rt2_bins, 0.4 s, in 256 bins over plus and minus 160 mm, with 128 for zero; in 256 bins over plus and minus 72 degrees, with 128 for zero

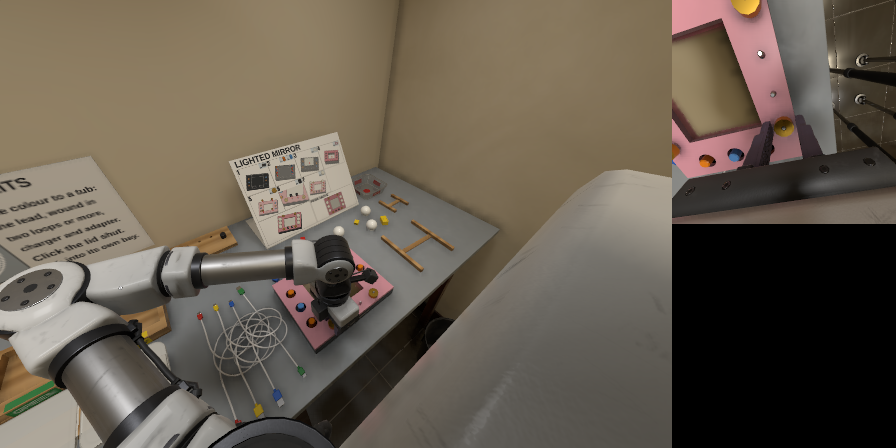R 445 -208 51, 0 0 -100, -100 2 0, 32. Base. Head -38 40. Camera 237 -52 574, 60 -47 -65, -62 -79 0

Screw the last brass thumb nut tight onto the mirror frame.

0 128 128 128 127 128 219 181 128 128 128 128 128
